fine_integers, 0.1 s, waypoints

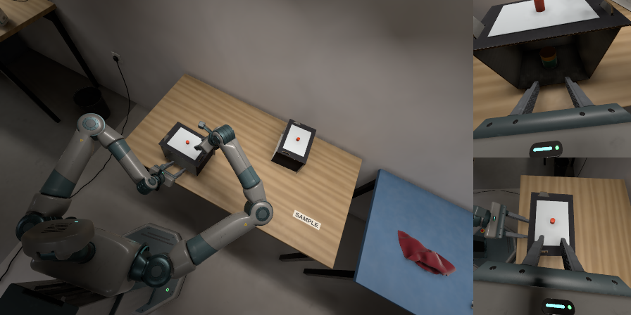R 631 -180 237, 16 47 -87, 95 -33 0, 42. L 551 -72 41, 73 -17 -67, -22 -98 0, 68. Base. Camera 143 -402 1214, 44 3 -90, 30 -95 11
63077,-18023,23733,-22602,-16095,-6052,4247,55073,-7219,4132,27698,-3098,12382,6804,0,0,0

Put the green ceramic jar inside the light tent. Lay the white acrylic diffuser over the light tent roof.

63076,-18108,23737,-22686,-16016,-6074,4246,49848,-5916,5132,27761,-3099,12290,6804,13,-18,2
